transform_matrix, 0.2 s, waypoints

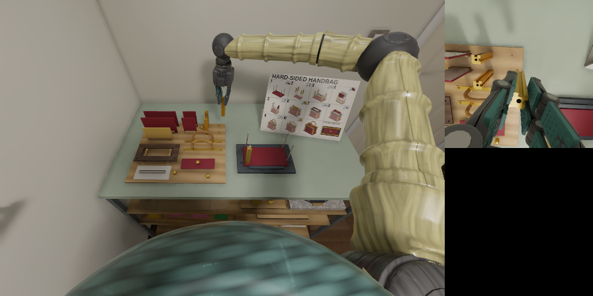R 829 -141 216, 1 0 -100, -41 -91 0, 17. Base. Head -10 51. Camera 126 -13 731, 62 -11 -78, -17 -99 0
matrix: 0.913 -0.407 0.007 0.829 -0.407 -0.914 0.001 -0.141 0.006 -0.004 -1.000 0.216; gripper: 0.017
base: 0.000 0.000 0.000
head: -0.173 0.889

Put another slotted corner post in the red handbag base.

matrix: 0.701 -0.713 -0.002 0.780 -0.713 -0.701 0.001 -0.169 -0.002 0.001 -1.000 0.245; gripper: 0.000
